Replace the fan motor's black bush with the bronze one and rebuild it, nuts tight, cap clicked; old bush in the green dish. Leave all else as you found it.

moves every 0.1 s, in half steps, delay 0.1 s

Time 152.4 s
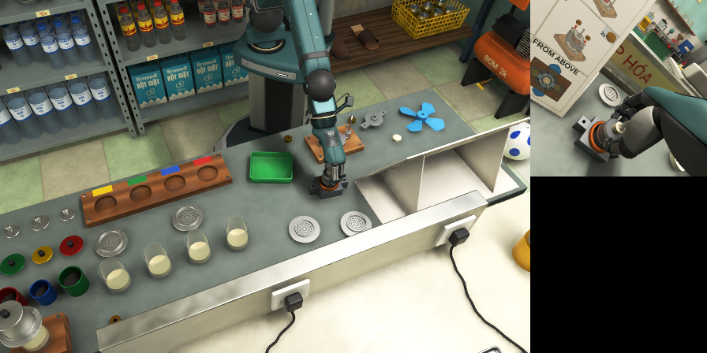C552 R544728431500600500524500403032t515523624i524570625m506571625e514641537

Rt500519495
R501506502498498501500
R501518502499496503500
R501524502499496503500
R501520502
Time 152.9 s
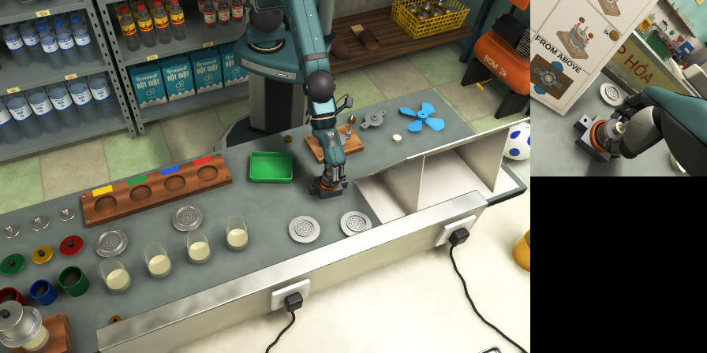C552 R544729431499600500525500403032t515523624i524570625m506571625e514641537

R499512503
R498506501
R500502500
hold
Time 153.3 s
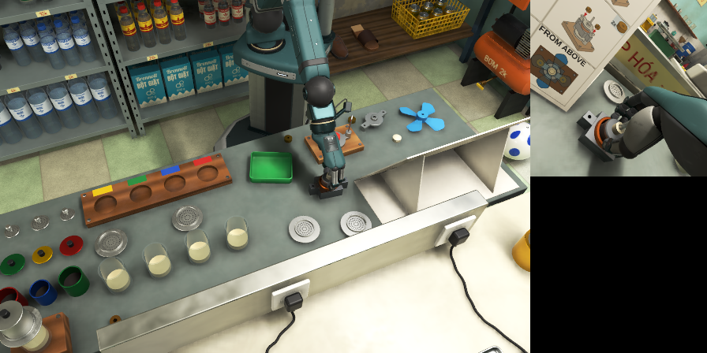C552 R544734431499600499526500403032t515523624i524570625m506571625e514642536

hold
hold
R500500500t501510498i499495499m500495498
Rt501500500i500499500m500499500
Rt500498500i500502500m500502500
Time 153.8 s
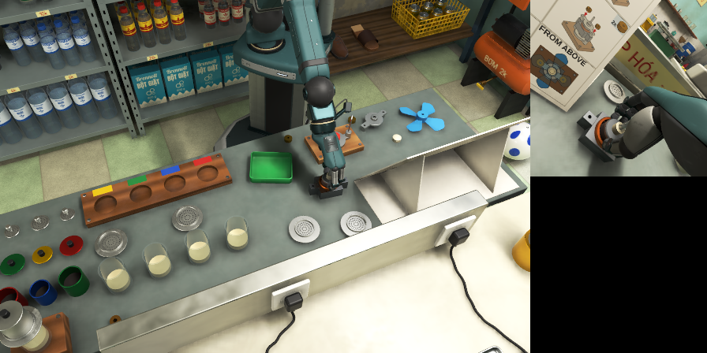C552 R544734431499600499526500403033t515522624i524570625m506571625e514642536

Rt500497500i500504500m500504500
hold
hold
hold
hold
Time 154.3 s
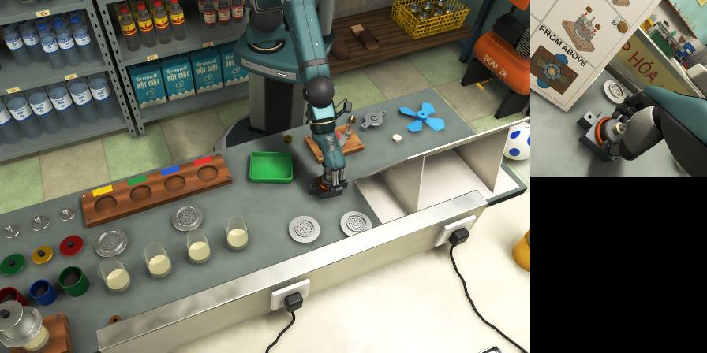C552 R544734431499600499526500403040t515519625i524574625m506575625e514642536

R498486501t500494500i499506500m501506500
R498462501500502500500
R500432500i500505500
R500408500502502499500i500502500m500501500
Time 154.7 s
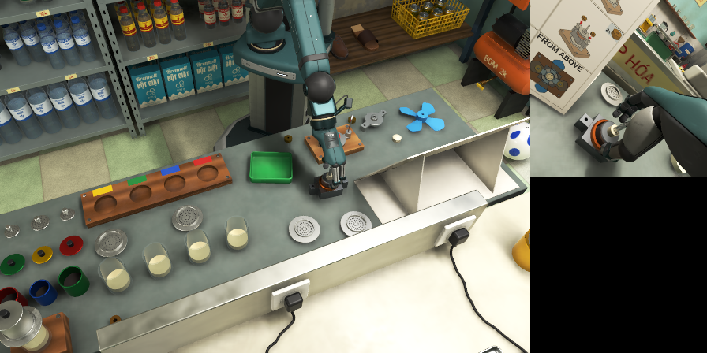C552 R544728432499600499525500403050t515514625i524579625m506580625e514641537

R500408500
R498426501501502497500
R499456498
R500480500
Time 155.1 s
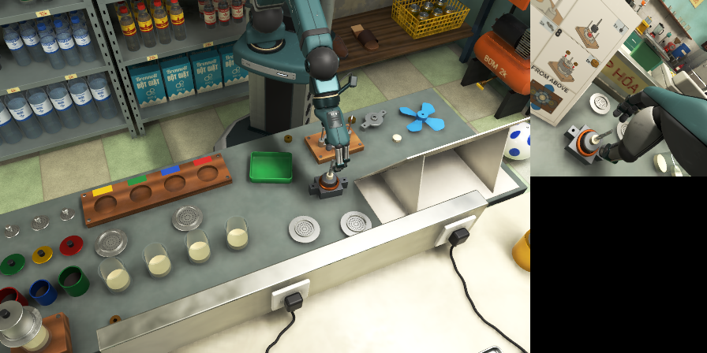C552 R544711432500600500524500403052t515513625i524580625m506580625e513638542

R500496500500500500500
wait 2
Ri500502501m500499500
Rt500494501i498508502m499489495
Rt500485501i495517501m499471479
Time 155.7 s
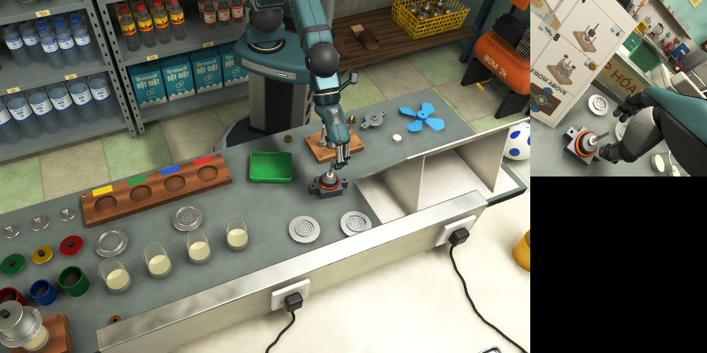C552 R544710432500600500524500403052t515513625i524581625m506580625e513637542

Rt501479499i494520498m500466460
Rt501482497i494516496m500478458
Ri498509498m500494475
Ri498504499m501498491
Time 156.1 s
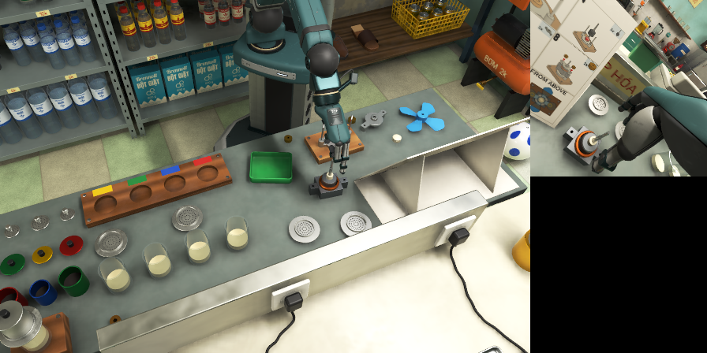C552 R544710432500600500524500403065t515493624i518602625m505544586e513637542

Rt500498500m501499495
hold
hold
hold
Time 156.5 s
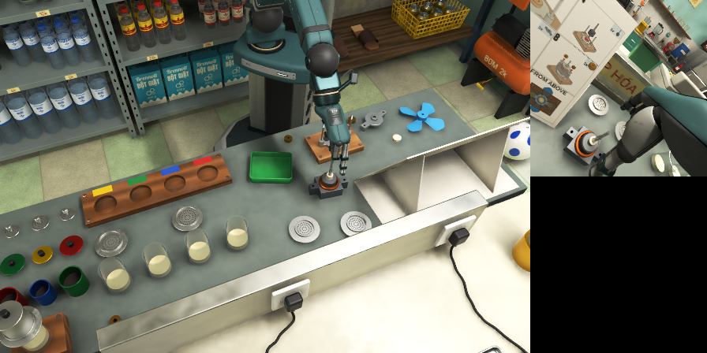C552 R544710432500600500524500403072t515488623i516606624m506543575e513637542

R500492500
R500484504t500505501i500495501
R505484533500498500500t500511501i500488501
R511492565500496500500t500514501i500486501
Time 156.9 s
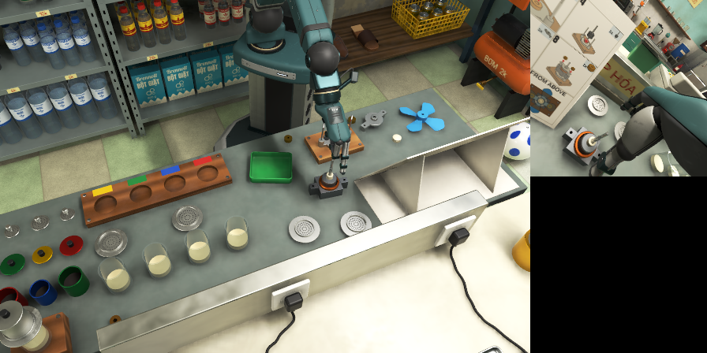C552 R544708432500600500524500403070t515489623i516604624m507543574e513637543

R516510586500492500500t500512498i500486493
R519532594500492500500t500510492i500486485
R518548592502492499500t500512484i500488484
R520556589503492501500t500510485i500491490
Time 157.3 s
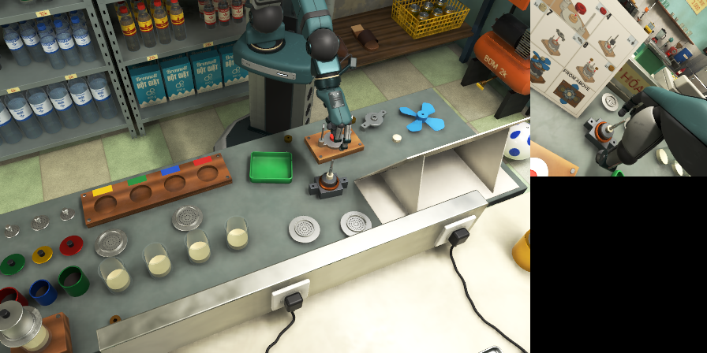C552 R547711448500600499528499404042t516506622i516583618m507543574e511630556

R517566584503490501500t500508490i500497496
R517572577500490500500i500498499
R514578561500494500500t500503499
R511580543502496499500t500501499i500497499
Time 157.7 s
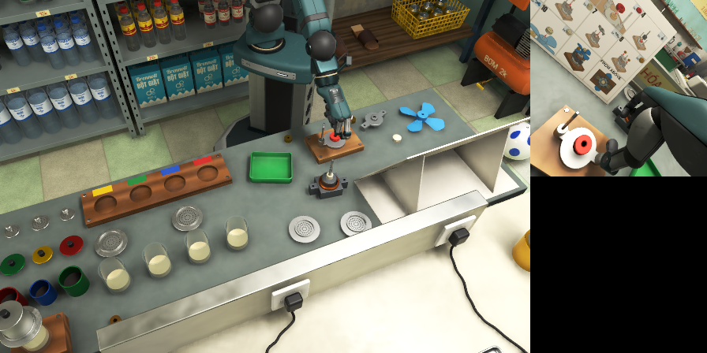C552 R550725466500600499535499406027t516517607i516575608m507543574e510628564

R507568521i500499500
R503546507t501501500
R501522502
R501508502
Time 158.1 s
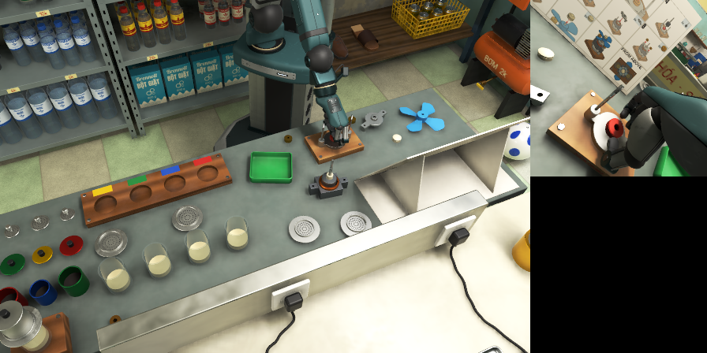C552 R551738472500600500537500407025t516519606i516574608m507543574e512629560

hold
Rt500504500i501495500
hold
R500500500i500495500
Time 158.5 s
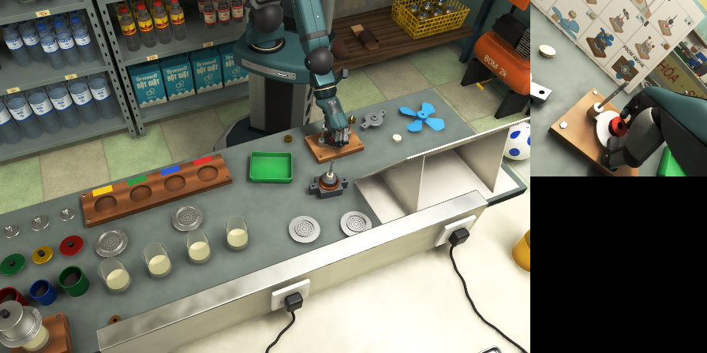C552 R551739472500600500537500407021t517521607i517571608m507543574e513629559

Rt500502500i500495500
Rt500503500i500495500
Ri500499500
Rt500500499i500499499
Rt500502498i500497498m500500497
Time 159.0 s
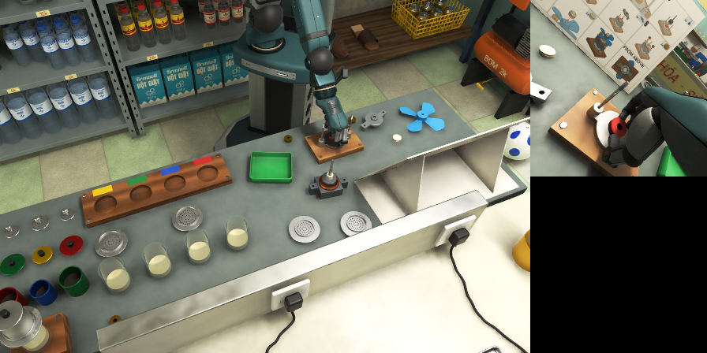C552 R551739472500600500537500407016t517524607i517567608m507543574e513629559

Ri501496498
Rt501504499i501495499m500500497
Rm500500497
Rm500500497
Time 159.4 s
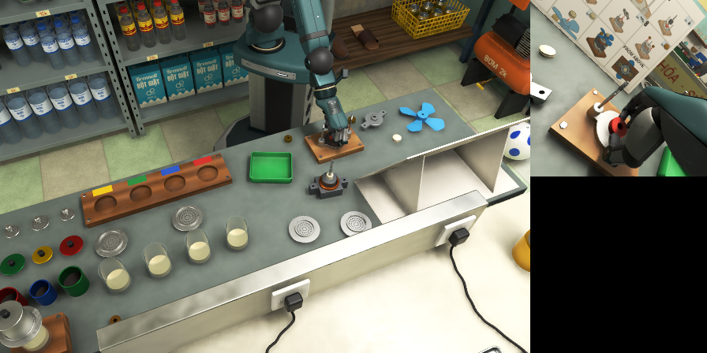C552 R551740472500600500537500407015t517525606i518566607m507543571e513629559

Rm500500497
R500498500m500500497
R500490500
R500478500500498500500t499502499i501495498m500500497
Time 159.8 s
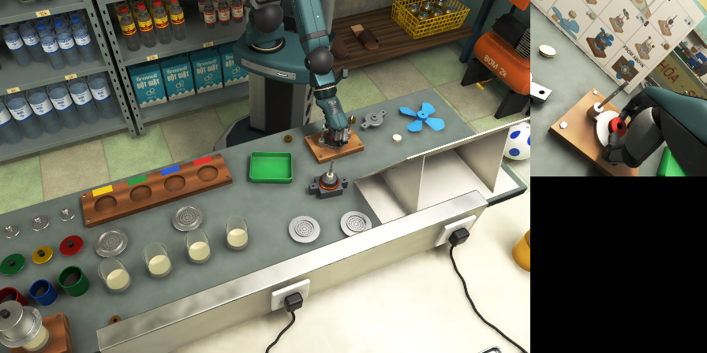C552 R551739472500600500537500407015t518526606i518567608m507543567e513629559

R504452500
R511428500500498500500
R530414499500494500500m500501498
R552418496500488500500
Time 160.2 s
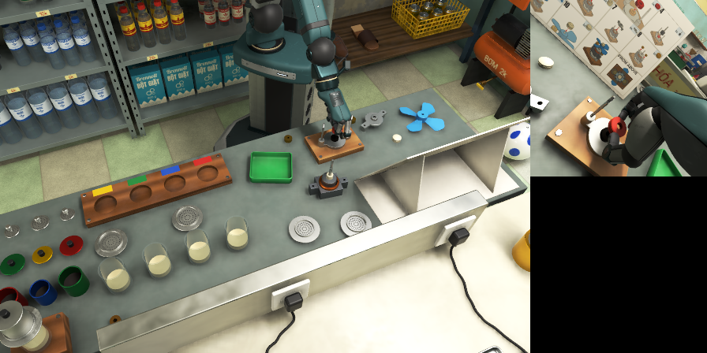C552 R553730472500600500538500407014t518526607i518567608m507543564e511627565

R579448493500484500500
R597486495500482500500
R602524495500482500500
R594552498500484500500
